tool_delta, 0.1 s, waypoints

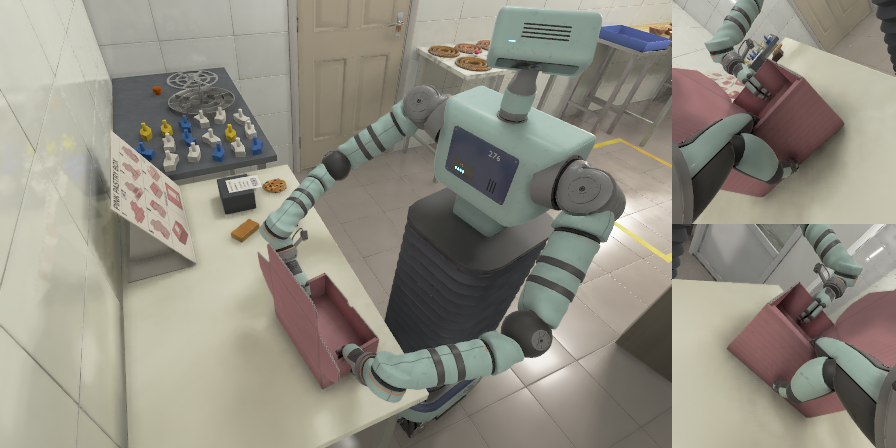R -58 845 640, 5 99 -9, 49 -10 -87, 9, tips 12 37 102, 18 58 105, 4 60 105. L 74 845 435, -6 99 8, 59 10 -80, 10, tips 13 -32 103, 18 -54 104, 4 -55 104. Base. Camera 871, 3 67 74, 100 -5 0

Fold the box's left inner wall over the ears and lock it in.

R501499496500500500519t500486501i500509500m500507500 L501500496501500500516t500511501i500492501m500493501 B500501500
